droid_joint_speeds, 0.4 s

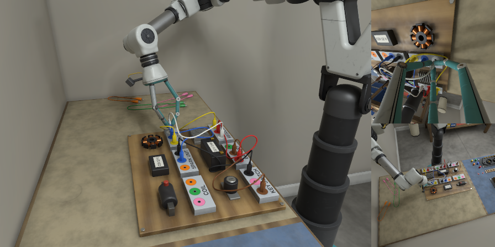R joints 51 82 -75 95 -76 70 -33, 380 -373 51, -11 34 -94, -78 -61 -13, 7, tips 0 -9 199, 7 5 199, -10 6 199. Torso joints 466. Base. Camera 785 384 474, -48 -76 -44, -85 53 0

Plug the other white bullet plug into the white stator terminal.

[-0.02, -0.01, -0.01, -0.02, 0.00, -0.03, -0.01, 1.00, 0.000, 0.000, 0.000, 0.000, 0.000, 0.000, 0.000, 0.000, 0.000, 0.000, 0.000, 0.000, 0.000]
